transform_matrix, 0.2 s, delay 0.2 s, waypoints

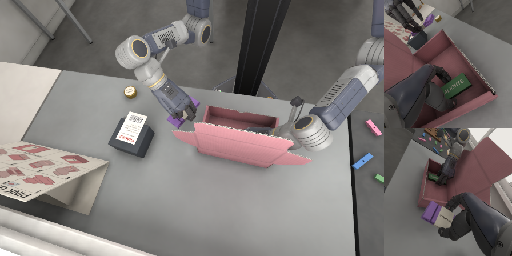R 457 -196 127, 1 1 -100, 41 91 1, 47, tips 15 12 124, 24 73 125, 6 74 126, -10 43 57, -22 42 52. L 474 51 22, -4 6 -100, -2 100 6, 50, tips 15 -14 125, 24 -79 125, 7 -78 125, -11 -43 56, -22 -42 51. Base. Camera 713 -28 682, -34 -21 -92, -28 95 -11
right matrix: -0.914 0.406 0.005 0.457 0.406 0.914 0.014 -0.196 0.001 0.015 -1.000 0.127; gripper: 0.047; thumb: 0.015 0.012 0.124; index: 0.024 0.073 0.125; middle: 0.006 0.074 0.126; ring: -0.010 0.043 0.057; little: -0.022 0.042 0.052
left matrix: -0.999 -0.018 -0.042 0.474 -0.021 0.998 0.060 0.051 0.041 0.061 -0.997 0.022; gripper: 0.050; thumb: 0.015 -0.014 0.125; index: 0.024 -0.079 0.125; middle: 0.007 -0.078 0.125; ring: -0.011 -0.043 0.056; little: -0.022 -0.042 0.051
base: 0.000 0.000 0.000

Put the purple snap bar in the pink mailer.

right matrix: -0.914 0.406 0.005 0.458 0.406 0.914 0.014 -0.197 0.001 0.015 -1.000 0.127; gripper: 0.032; thumb: 0.016 0.025 0.123; index: 0.023 0.067 0.124; middle: 0.006 0.068 0.123; ring: -0.010 0.043 0.056; little: -0.021 0.041 0.052
left matrix: -0.999 -0.019 -0.042 0.475 -0.022 0.998 0.064 0.052 0.040 0.065 -0.997 0.068; gripper: 0.049; middle: 0.007 -0.079 0.125; ring: -0.011 -0.043 0.058
